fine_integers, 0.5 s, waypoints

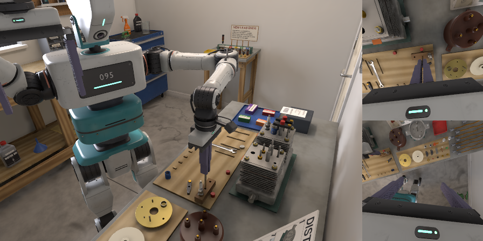R 420 -200 461, 0 0 -100, 0 -100 0, 128. L 489 167 120, 0 0 -100, 40 -91 0, 5. Base. Camera 953 -205 652, -73 46 -50, 55 83 -5
42004,-19996,46069,-31404,17,-21,12800,48921,16734,12021,30728,6488,-26,467,0,0,0

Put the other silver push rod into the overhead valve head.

42007,-19995,46067,-31404,16,-22,12800,54050,23611,26479,30737,6486,-50,0,-4,0,0
